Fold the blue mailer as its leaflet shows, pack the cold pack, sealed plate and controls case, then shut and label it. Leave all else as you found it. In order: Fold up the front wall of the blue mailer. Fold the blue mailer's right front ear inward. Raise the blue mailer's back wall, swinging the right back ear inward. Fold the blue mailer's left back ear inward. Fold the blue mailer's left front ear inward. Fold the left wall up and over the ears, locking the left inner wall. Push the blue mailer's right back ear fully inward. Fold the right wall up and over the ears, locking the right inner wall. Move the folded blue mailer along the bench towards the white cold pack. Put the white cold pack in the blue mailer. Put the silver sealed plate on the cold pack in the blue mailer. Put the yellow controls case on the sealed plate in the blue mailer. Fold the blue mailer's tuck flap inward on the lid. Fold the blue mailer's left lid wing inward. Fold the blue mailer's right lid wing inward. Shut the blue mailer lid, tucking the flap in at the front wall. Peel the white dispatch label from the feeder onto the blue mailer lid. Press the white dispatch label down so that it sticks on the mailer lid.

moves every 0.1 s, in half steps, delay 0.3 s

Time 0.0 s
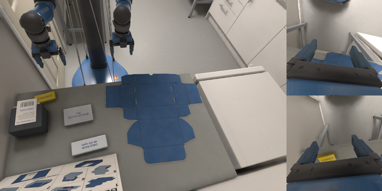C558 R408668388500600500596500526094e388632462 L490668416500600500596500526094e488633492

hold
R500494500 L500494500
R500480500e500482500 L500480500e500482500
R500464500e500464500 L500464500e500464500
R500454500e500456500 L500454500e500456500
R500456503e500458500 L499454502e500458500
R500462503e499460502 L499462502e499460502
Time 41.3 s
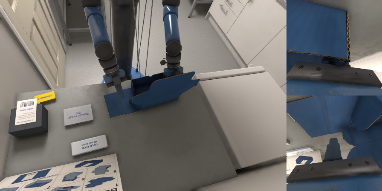C558 R497674347538578450588486545000e449622455 L566686374519585451593500537013e554622482

R557498561
R551498551500500500500
R556500535 L502504501
R562502517
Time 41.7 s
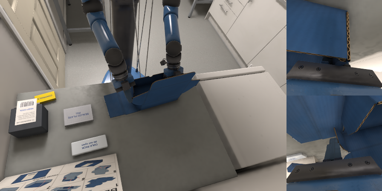C558 R509677351536582456588485545000e451622447 L566686374519585451593500537013e554622481

R564502498
R562502484
R555500474
R540500473
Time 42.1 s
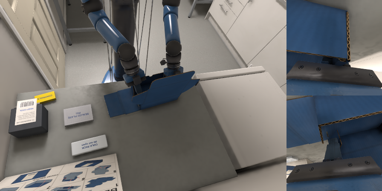C558 R522677356536583456588486545000e453622445 L566686374519585451593500537013e554622482

R519500484
hold
hold
hold
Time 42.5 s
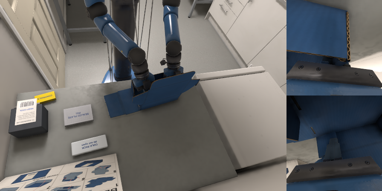C558 R531677351536582456588485545000e458622438 L566686374519585451593500537013e554622481

R501500498
R482494507503500500500
R444480528508498496500
R414462535513498492500
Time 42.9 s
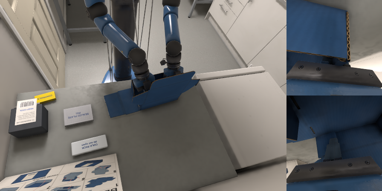C558 R531677351536582456588485545000e459622438 L566686374519585451593500537013e554622481

R406442522520498490500
R403442502522496487500 L511502498498504499500
R396462485525494484500 L534504495500508500500
R393486472523492482500 L540504493499510502500
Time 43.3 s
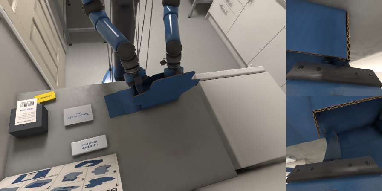C558 R517671356540584463587479544000e453622444 L566686374519585451593500537013e554622481

R394508465520492483500 L526502495496506505500
R393524462520494483500 L510502497496502509500
R392530464522494481500 L503502500493500512500
R407536470526494482500 L502502501493500512500
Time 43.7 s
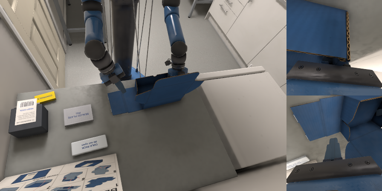C558 R492665351553583482580458543000e452622441 L572686373515585450595502532013e554622481

R437542480530494487500 L502502501494500511500
R470548490534494491500 L502504501496500509500
R494552501538494493500
R506552505539496494500
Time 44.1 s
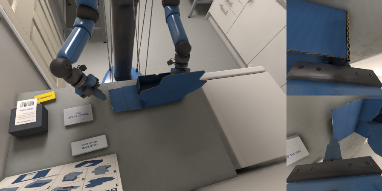C558 R474671345564577497572442538000e450620428 L572686373508585447594510531013e554622482

R508536506527496498500
R502512504510498500500
L500502500497500500500
hold
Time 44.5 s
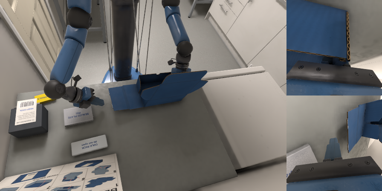C558 R473682345568571520567429523000e446614409 L572686373506585447594513531013e554622482

R502500501
hold
hold
R503502500
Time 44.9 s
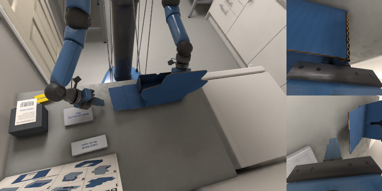C558 R473683346568571522567429522000e445613406 L572686373506584447594513531013e554622482

R503500500
hold
hold
hold
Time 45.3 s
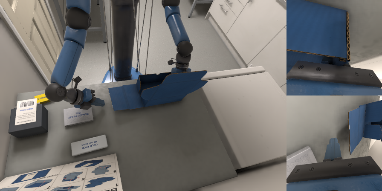C558 R473683346567571522567429522000e446613407 L572686373506585447594513531013e554622482

R540502513
R579500525
R570478523 L500504500499500494500
R542450514501500498530 L500506500502500487500
R530444510504500491500 L498508499503500482500
